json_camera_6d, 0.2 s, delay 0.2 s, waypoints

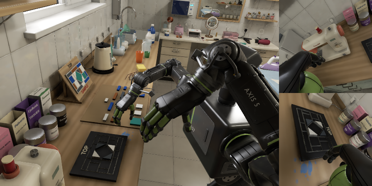R -75 139 1093, -8 88 47, -76 25 -60, 66, tips 15 7 124, 24 87 125, 6 87 125, -10 40 66, -21 39 60. L 69 94 546, -7 87 48, 98 -3 20, 96, tips 15 12 123, 21 -106 124, 4 -106 125, -13 -107 122, -28 -104 102. Base. Camera 725, 7 -87 -48
{"right": {"position": [-0.075, 0.139, 1.093], "rotation": [0.645, 0.403, -0.649, -0.760, 0.250, -0.600], "gripper": 0.066, "thumb": [0.015, 0.007, 0.124], "index": [0.024, 0.087, 0.125], "middle": [0.006, 0.087, 0.125], "ring": [-0.010, 0.040, 0.066], "little": [-0.021, 0.039, 0.060]}, "left": {"position": [0.069, 0.094, 0.546], "rotation": [-0.195, -0.488, 0.851, 0.978, -0.034, 0.204], "gripper": 0.096, "thumb": [0.015, 0.012, 0.123], "index": [0.021, -0.106, 0.124], "middle": [0.004, -0.106, 0.125], "ring": [-0.013, -0.107, 0.122], "little": [-0.028, -0.104, 0.102]}, "base": [0.000, 0.000, 0.000]}

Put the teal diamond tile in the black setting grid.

{"right": {"position": [-0.034, 0.126, 1.141], "rotation": [0.939, 0.226, -0.258, -0.334, 0.432, -0.838], "gripper": 0.066, "thumb": [0.015, 0.006, 0.124], "index": [0.024, 0.087, 0.125], "middle": [0.006, 0.088, 0.125], "ring": [-0.010, 0.040, 0.066], "little": [-0.021, 0.039, 0.059]}, "left": {"position": [0.069, 0.095, 0.545], "rotation": [-0.195, -0.487, 0.851, 0.978, -0.034, 0.205], "gripper": 0.096, "thumb": [0.015, 0.012, 0.123], "index": [0.021, -0.106, 0.124], "middle": [0.004, -0.106, 0.125], "ring": [-0.013, -0.107, 0.122], "little": [-0.028, -0.104, 0.102]}, "base": [0.000, 0.000, 0.000]}
